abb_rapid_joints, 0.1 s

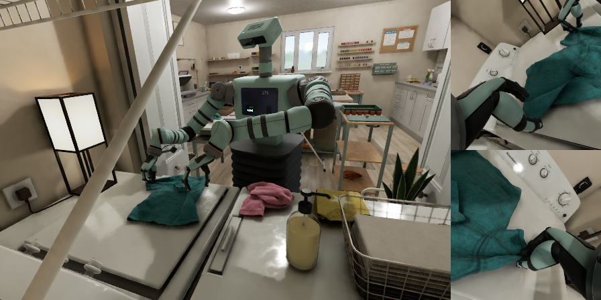R joints 23 37 -12 99 56 -89 47, 519 -297 25, -1 0 -100, 100 4 -1, 0, tips 10 30 105, 18 38 104, 5 42 105. L joints 80 37 -79 90 71 -58 60, 546 5 105, 7 0 -100, -81 58 -5, 48, tips 13 -9 105, 18 -70 105, 4 -70 106. Torso joints 342. Base. Camera 1013 470 470, -76 -55 -35, -57 82 -6
T_ROB_R: MoveAbsJ [23.3,36.8,-12.2,99.3,56.1,-89.2,46.6], vmax, fine, tool0;
T_ROB_R: g_MoveTo 0.0;
T_ROB_R: Set_thumb [9.8,30.1,105.5];
T_ROB_R: Set_index [17.9,38.3,104.2];
T_ROB_R: Set_middle [5.4,42.1,105.1];
T_ROB_L: MoveAbsJ [79.7,37.3,-79.0,89.7,70.9,-58.2,60.2], vmax, fine, tool0;
T_ROB_L: g_MoveTo 48.2;
T_ROB_L: Set_thumb [12.5,-9.3,104.5];
T_ROB_L: Set_index [17.5,-70.2,104.9];
T_ROB_L: Set_middle [3.7,-69.9,105.5];
Set_torso [341.5];
Set_base [0.0,0.0,0.0];

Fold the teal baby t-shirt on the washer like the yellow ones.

T_ROB_R: MoveAbsJ [23.2,36.8,-12.3,99.0,56.0,-88.8,46.4], vmax, fine, tool0;
T_ROB_R: Set_thumb [15.2,58.2,93.5];
T_ROB_R: Set_index [15.5,25.2,97.5];
T_ROB_R: Set_middle [4.5,34.3,101.5];
T_ROB_L: MoveAbsJ [79.8,38.3,-79.2,86.2,76.2,-53.0,47.2], vmax, fine, tool0;
T_ROB_L: g_MoveTo 48.7;
T_ROB_L: Set_thumb [12.5,-8.9,104.5];
T_ROB_L: Set_middle [3.7,-69.8,105.0];
Set_base [0.0,-0.1,0.0];
